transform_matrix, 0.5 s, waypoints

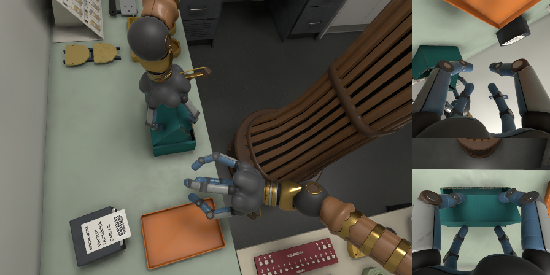R 694 33 987, -15 0 -99, 69 71 -11, 108, tips 0 -64 179, 65 0 179, 0 64 179, -63 0 179. L 666 269 998, 84 -38 -39, 26 91 -33, 59, tips 0 40 179, 39 0 179, 0 -39 179, -39 0 179. Base. Camera 744 397 1624, -19 -37 -91, -97 20 12
right matrix: -0.706 0.692 -0.150 0.694 0.700 0.714 -0.001 0.033 0.107 -0.106 -0.989 0.987; gripper: 0.108; thumb: 0.000 -0.064 0.179; index: 0.065 0.000 0.179; middle: 0.000 0.064 0.179; ring: -0.063 0.000 0.179
left matrix: -0.481 0.256 0.839 0.666 -0.181 0.907 -0.380 0.269 -0.858 -0.335 -0.390 0.998; gripper: 0.059; thumb: 0.000 0.040 0.179; index: 0.039 0.000 0.179; middle: 0.000 -0.039 0.179; ring: -0.039 0.000 0.179
base: 0.000 0.000 0.000

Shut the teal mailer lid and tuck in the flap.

right matrix: -0.708 0.704 -0.056 0.691 0.705 0.709 0.002 0.033 0.041 -0.038 -0.998 0.966; thumb: 0.000 -0.063 0.179; index: 0.063 0.000 0.179; middle: -0.001 0.064 0.179; ring: -0.063 -0.001 0.178
left matrix: -0.433 0.223 0.873 0.697 0.087 0.975 -0.206 0.283 -0.897 -0.013 -0.441 1.000; gripper: 0.060; thumb: 0.000 0.039 0.179
